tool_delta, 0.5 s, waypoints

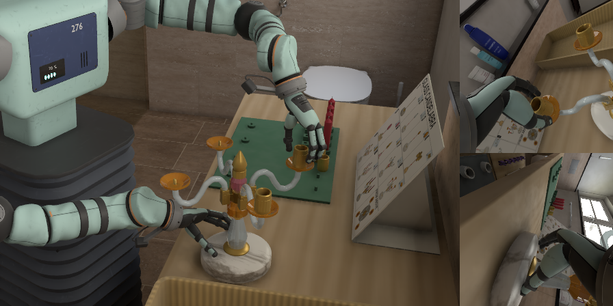R 1 782 1038, 74 59 -32, 45 -8 89, 80, tips 2 -6 103, 13 88 104, 3 85 105. L 155 572 1061, -4 100 -1, -69 -2 72, 44, tips 13 -11 105, 20 -67 105, 5 -68 106. Base. Camera 818, 1 48 88, 100 -2 0

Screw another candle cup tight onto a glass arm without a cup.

R505498505501501500499t510500501i505497501m500500500 L500498500501500395489t500494500i500505500m500505500 B500500500
